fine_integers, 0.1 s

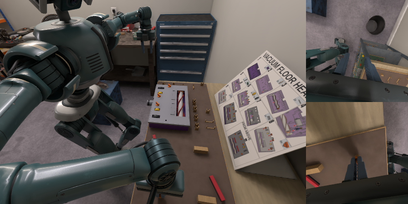R 417 -405 43, 0 0 -100, -100 2 0, 4. L 260 346 165, 0 1 -100, 100 0 0, 40. Base. Camera 430 -528 507, -13 74 -66, 99 14 -4
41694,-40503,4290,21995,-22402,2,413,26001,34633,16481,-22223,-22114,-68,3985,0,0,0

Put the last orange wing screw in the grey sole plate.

41692,-40504,4560,22016,-22408,12,4,26004,34632,16480,-22222,-22114,-67,3986,-14,9,0
